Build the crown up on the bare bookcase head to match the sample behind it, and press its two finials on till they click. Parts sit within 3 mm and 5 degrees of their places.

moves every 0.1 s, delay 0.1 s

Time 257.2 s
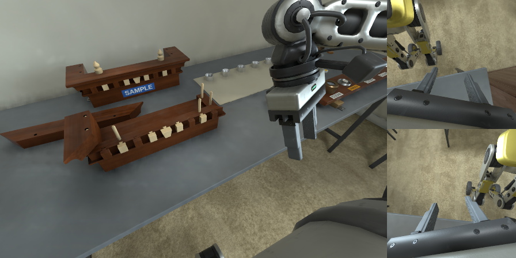C546 R550568300535586464428500431060e602524306 L420568244503594466400500493061e371534211 E476546

B528500500
B515500500
hold
hold
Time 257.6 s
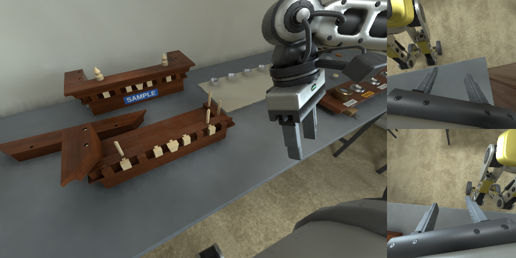C546 R550567300535586464428500431060e602524306 L420568244503594466400500493061e371534211 E476546

hold
hold
hold
hold
R499500501501504499500 L499501505501497500500
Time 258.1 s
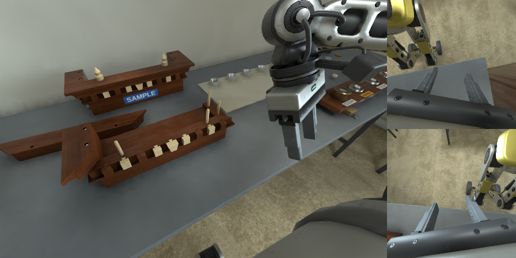C546 R550567301535587464428500431060e602524306 L420568244503594466400500493061e371534211 E476546

R496499503503509498520 L498502512501494501516
R493499505506516496500 L496503522502489502500
R491499507508522495500e499499502 L494504532503484502500e500495513
R489498508510528494500e497495502 L493505541504479503500e501494517
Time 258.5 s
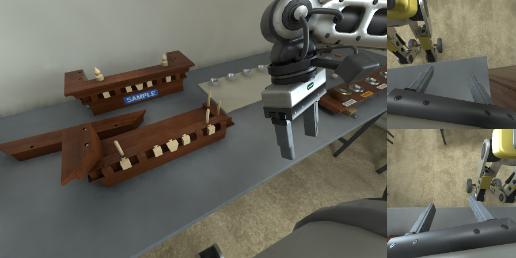C546 R548567302532587464417508445080e601523307 L419569251505595469402499480077e371534215 E476546

R488498509511532493500e496493502 L493505546505475503500e502498521
R487498510511533493500 L493506548504474502500
R486497510510534493500 L492506549504473502500
R486497509509535493500 L492506550504472502500
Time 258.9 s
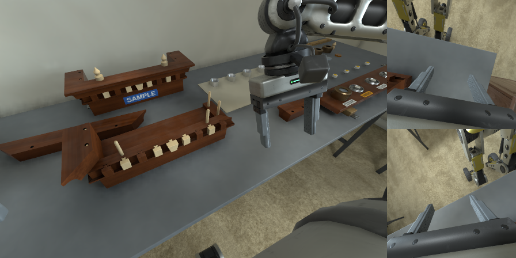C546 R543566306524590465403522492080e599521308 L415572271512597477416497446077e372534225 E476546

R487498509508535493500 L492507550504472501500
R487498508507534493500e496494502 L493507551503472500500
R487497508507534493500e496491501 L493506552503471499500
R486497508506535493500 L492506553503471499500
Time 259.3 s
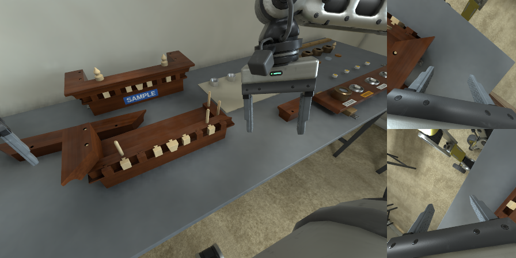C546 R537565310515593465416531545080e597518309 L412575293518598487446499416077e375535236 E476546

R486498508505535494500 L491506553502472498500
R487498508505535494500 L492506553501472497500e513499528
R487497508504536494500 L492506552501471496500
R487497508503536494500 L492505552501471496500
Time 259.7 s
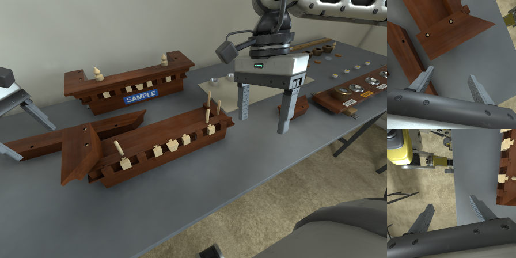C546 R531564314506594467454532583080e596516310 L408577316525597498487502401077e381536249 E476546

R487498507502535494500e495493501 L492506551500472495500
R487498507501535494500e496492500 L493505547500476495500
R487497506500536494500e498494500 L494504539500479496500
R488497505500536494500e498495500 L496502528501485497500
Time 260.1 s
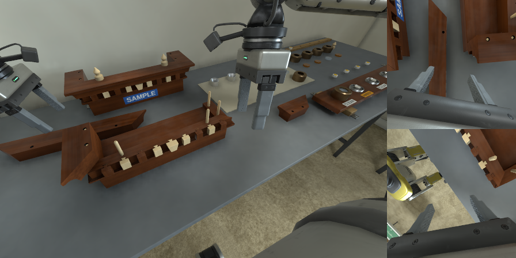C546 R525563317498595469507532595080e594513310 L405580337530595508526500403077e391536262 E476546

R488497505499536495500e499495499 L497501518501491498500
R488497504498535495500e499495499 L498501509
R489497504497535495500e499495499 L500500503
R488497505497536495500 L501500500500499500500
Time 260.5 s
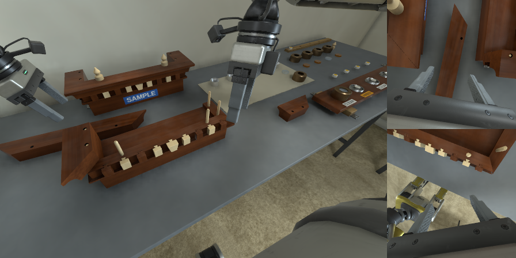C546 R520561319489595470557531576080e593511310 L403580344532594512537500407077e394536266 E476546

R488497506496536495500
R487497507495535496500 L500500500
R487497507494535496500
R488497507493535496500e496492499
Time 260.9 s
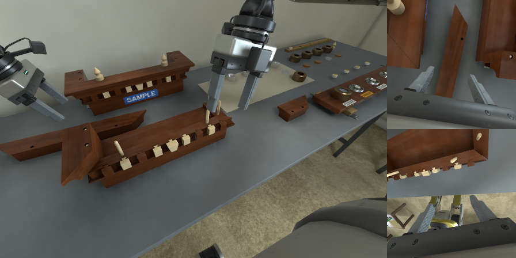C546 R514560322480594473590529533080e592509310 L404580344532594513538500407077e394536266 E476546

R488497507493535496500
R487496508492535496500
R487497508491535497500e497501503
R487497508491535497500e498502503
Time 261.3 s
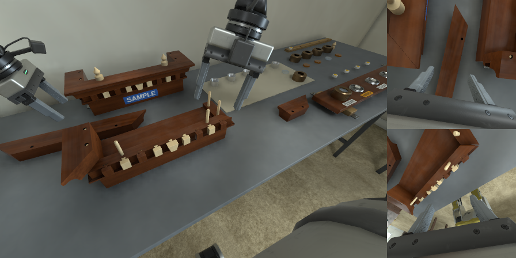C546 R508559325471592475595524479080e590507310 L404580344532594513538500407077e394536266 E476546

R488497508490535497500e497497501
R487497507489534497500e496495501
R487497507488533498500e497501503
R489497507489530498500e497502503
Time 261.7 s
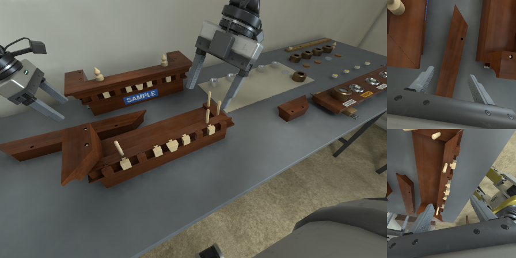C546 R503558328463590478571512431080e589506311 L404580344532594513538500407077e394536266 E476546

R491497507491526498500
R493498504493519499500
R495499502495512500500
hold
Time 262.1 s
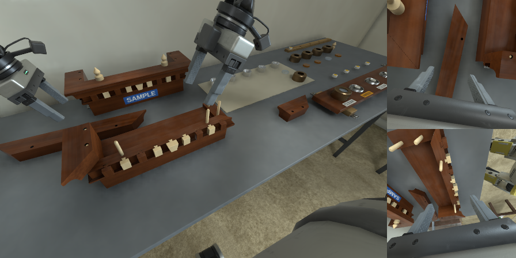C546 R499557331457588480543501410080e588506312 L404580344532594513538500407077e394536266 E476546

R500500501500501500500
hold
R500500500
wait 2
R500500499
hold
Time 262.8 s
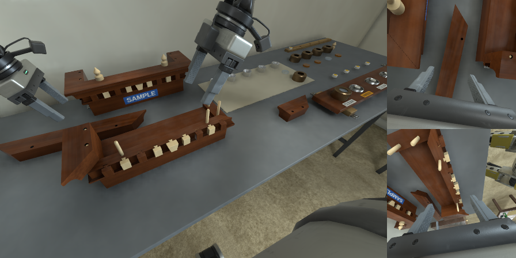C546 R499556331457588481541500409080e588506312 L404580344532594513538500407077e394536266 E476546

hold
hold
L496505499
L492511497
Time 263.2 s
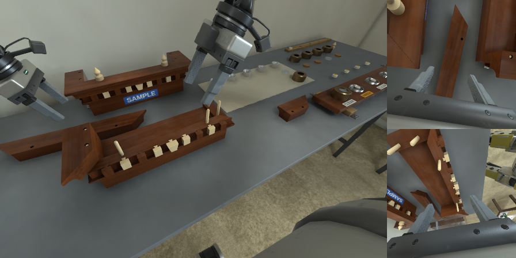C546 R499556331457588481541500409080e588506312 L403581344532594513538500407077e394536265 E476546

L486519494
L481524492
L479528491
L480529492
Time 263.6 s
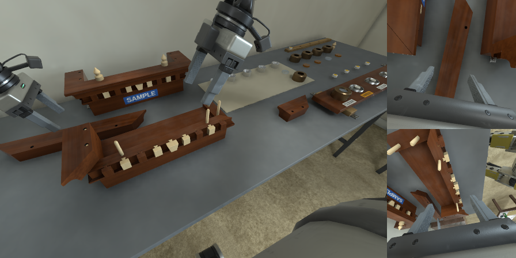C546 R499556331457588481541500409080e588506312 L396591341532594513538500407077e392541263 E476546

L484528494
L489526496
L495523498
L499520499
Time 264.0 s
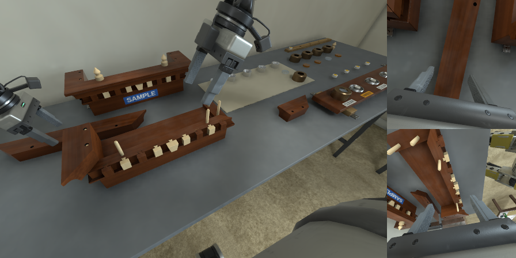C546 R499556331457588481541500409080e588506312 L391603338532594512538500407077e392546262 E476546

L500513500
L500507500
L500503501
hold
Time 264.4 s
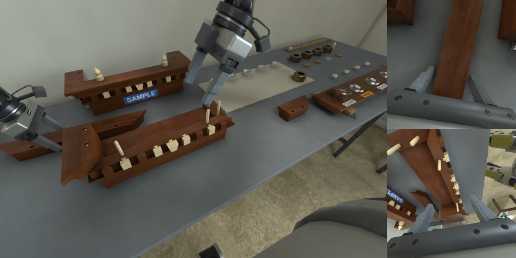C546 R499556331457588481541500409080e588506312 L391607339532594513538500407077e393548263 E476546

hold
L500499500500501500460
L500499500500501500460
L500500500500500500460
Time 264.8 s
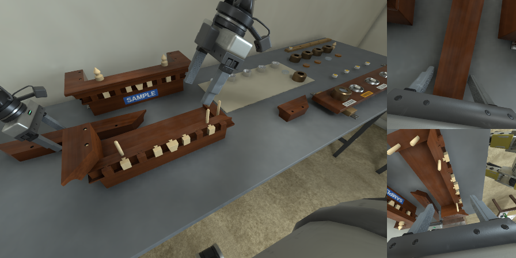C546 R499556331457588481541500409080e588506312 L391607339532594512537500407060e393548263 E476546

L500500500500499500490
L500500500500499500490
L500500500500500500490
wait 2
L500498500
L500494500
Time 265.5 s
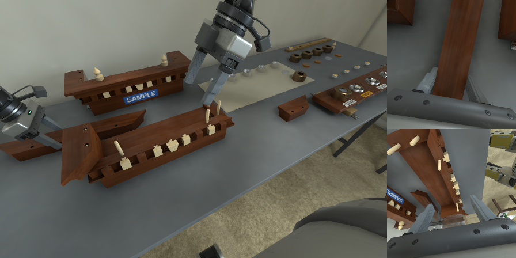C546 R499556331457588481541500409080e588506312 L391607339532594512537500407060e393548263 E476546

L500487500
L501480500
L501471500501500499500
L500464500
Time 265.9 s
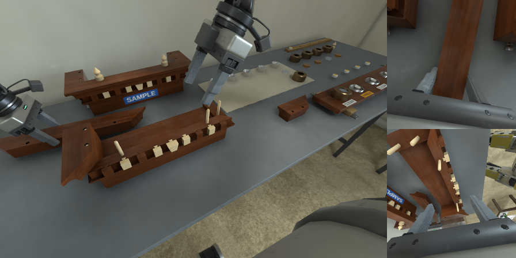C546 R499556331457588481541500409080e588506312 L391599338531594512537500407060e392544262 E476546

L500458500
L501455500
L502454498
L503454495
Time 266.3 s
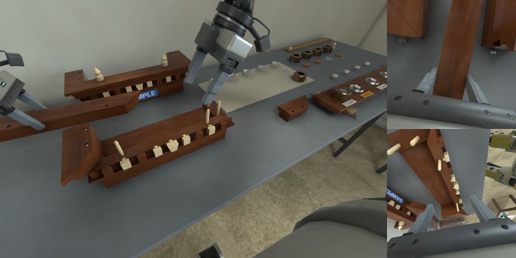C546 R499556331457588481541500409080e588506312 L391580338531594512537500407060e390536261 E476546

L504455491
L505457488
L506463486
L506469487
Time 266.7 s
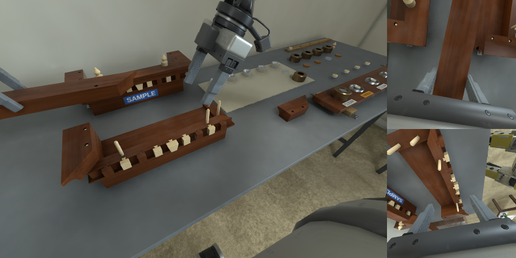C546 R499556331457588481541500409080e588506312 L393562333531594513537500407060e387528257 E476546

L504477491
L502485494
L502493497
hold
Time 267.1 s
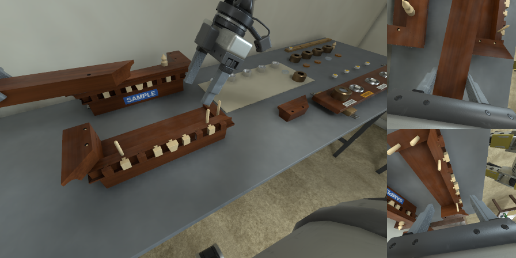C546 R499556331457588481541500409080e588506312 L394555330531594512537500407060e386525255 E476546

hold
hold
B498500495
L500499500 B496500487
B494500478
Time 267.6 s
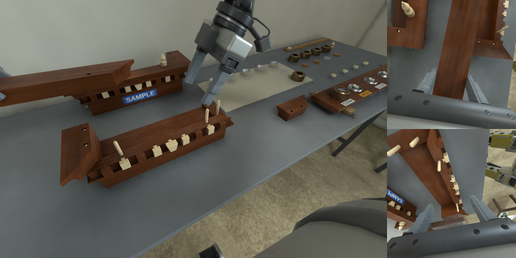C546 R499556331457588481541500409080e588506312 L394556330531594512537500407060e386526255 E476546

B492500469
R501500500 L501499501 B490500460
B488501452
L502498500501500499500 B486501445
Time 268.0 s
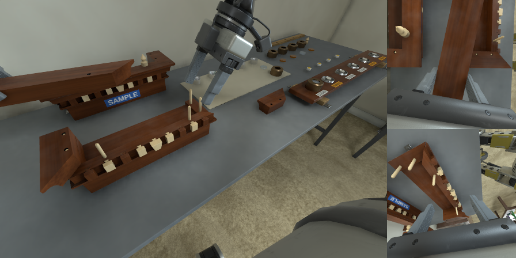C546 R499557331457588481541500409080e588506311 L394556331531594512537500407060e386526256 E476546

R501499499500501500500 B484501439
B483501434
L501498500500500499500 B482501429
B481501425
